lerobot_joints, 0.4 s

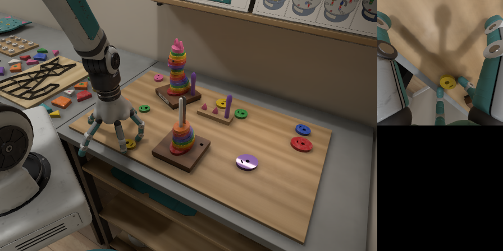R joints -36 13 143 -7 25 108, 320 175 25, 2 -5 -100, 42 -91 5, 130, tips 0 -118 127, 109 -36 131, 30 42 147, -29 40 147, -109 -36 131. Torso joints 677. Base. Camera 157 -408 570, 44 62 -65, 83 -56 3
{"j1.pos": -36.2, "j2.pos": 12.6, "j3.pos": 143.4, "j4.pos": -7.0, "j5.pos": 24.9, "j6.pos": 107.9, "grip.pos": 82, "thumb_x.pos": 0.0, "thumb_y.pos": -118.4, "thumb_z.pos": 126.8, "index_x.pos": 109.4, "index_y.pos": -35.6, "index_z.pos": 130.7, "middle_x.pos": 30.1, "middle_y.pos": 41.8, "middle_z.pos": 147.1, "ring_x.pos": -29.0, "ring_y.pos": 39.8, "ring_z.pos": 146.9, "little_x.pos": -109.4, "little_y.pos": -35.6, "little_z.pos": 130.7, "t1.pos": 676.9, "forward.pos": 0.0, "left.pos": 0.0, "turn_left.pos": 0.0}

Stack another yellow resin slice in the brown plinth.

{"j1.pos": -36.1, "j2.pos": 12.7, "j3.pos": 143.4, "j4.pos": -6.5, "j5.pos": 24.7, "j6.pos": 107.2, "grip.pos": 69, "thumb_x.pos": 0.0, "thumb_y.pos": -118.4, "thumb_z.pos": 126.5, "index_x.pos": 111.2, "index_y.pos": -36.2, "index_z.pos": 129.1, "middle_x.pos": 27.2, "middle_y.pos": 36.4, "middle_z.pos": 148.1, "ring_x.pos": -22.5, "ring_y.pos": 30.4, "ring_z.pos": 146.8, "little_x.pos": -111.2, "little_y.pos": -36.2, "little_z.pos": 129.1, "t1.pos": 676.8, "forward.pos": 0.0, "left.pos": 0.0, "turn_left.pos": 0.0}
